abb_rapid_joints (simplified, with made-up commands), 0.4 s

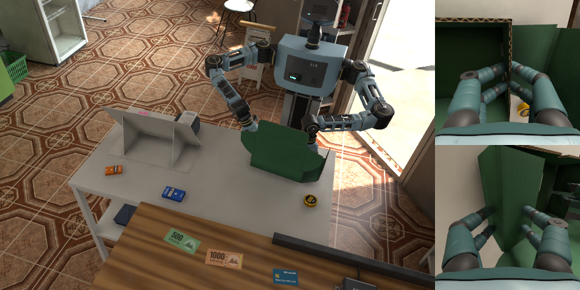R joints 82 48 -93 100 104 -60 -44, 482 -88 929, 0 50 -87, 1 87 50, 45, tips 19 -30 131, 19 31 131, -19 31 131, -19 -30 131. L joints 79 36 -88 100 76 -94 -28, 466 143 903, 1 14 -99, 3 99 14, 0, tips 19 6 130, 19 -6 126, -19 -6 126, -19 8 127. Torso joints 702. Base. Camera 1630 185 2022, -67 -28 -68, -41 91 2
T_ROB_R: MoveAbsJ [82.4,47.7,-92.6,99.7,103.9,-59.6,-43.5], v10, fine, tool0;
T_ROB_R: g_MoveTo 45.0;
T_ROB_R: Set_thumb [18.7,-30.5,130.9];
T_ROB_R: Set_index [18.6,30.7,131.1];
T_ROB_R: Set_middle [-18.6,30.8,130.9];
T_ROB_R: Set_ring [-18.6,-30.4,131.3];
T_ROB_L: MoveAbsJ [78.7,35.9,-88.2,99.8,76.2,-93.6,-27.9], v10, fine, tool0;
T_ROB_L: g_MoveTo 0.0;
T_ROB_L: Set_thumb [19.0,6.4,130.2];
T_ROB_L: Set_index [18.6,-6.2,126.1];
T_ROB_L: Set_middle [-18.6,-5.7,126.0];
T_ROB_L: Set_ring [-18.6,8.0,126.6];
Set_torso [701.8];
Set_base [0.0,0.0,0.0];

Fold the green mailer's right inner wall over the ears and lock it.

T_ROB_R: MoveAbsJ [89.7,34.1,-100.1,95.3,93.3,-71.9,-29.0], v150, fine, tool0;
T_ROB_R: g_MoveTo 44.4;
T_ROB_R: Set_thumb [18.7,-30.3,131.4];
T_ROB_R: Set_index [18.6,30.2,131.2];
T_ROB_R: Set_middle [-18.6,30.8,130.7];
T_ROB_R: Set_ring [-18.6,-30.6,131.3];
T_ROB_L: MoveAbsJ [78.8,35.8,-88.1,99.5,76.4,-93.6,-28.2], v10, fine, tool0;
T_ROB_L: Set_thumb [19.1,-10.4,120.9];
T_ROB_L: Set_index [18.6,9.7,117.2];
T_ROB_L: Set_middle [-18.6,7.6,118.2];
T_ROB_L: Set_ring [-18.6,-6.9,118.1];
Set_torso [698.5];
Set_base [0.1,0.0,0.0];
